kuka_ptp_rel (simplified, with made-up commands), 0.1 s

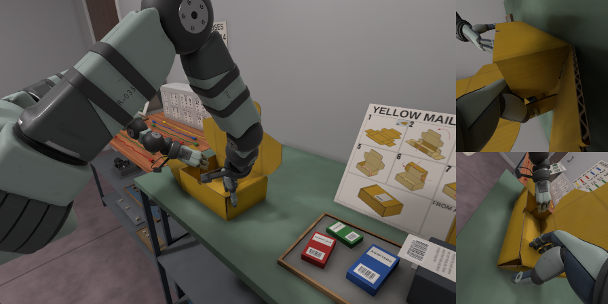R joints 134 6 -1 112 -31 -5 -60, 477 -106 921, 2 1 -100, 46 89 2, 61, tips 13 3 105, 17 75 106, 4 78 104, -11 80 102. L joints 111 37 29 112 -19 25 -136, 555 121 895, 76 7 -65, -15 99 -6, 0, tips 6 -33 104, 16 -41 104, 5 -38 53, -8 -36 47. Torso joints 728. Base. Camera 109 -563 1317, 57 71 -41, 76 -65 -6

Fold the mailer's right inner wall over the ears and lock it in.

R: GRIP(58.8)
R: SET_ring({ring_x 1.0, ring_y -0.5, ring_z 0.0})
L: GRIP(0.5)
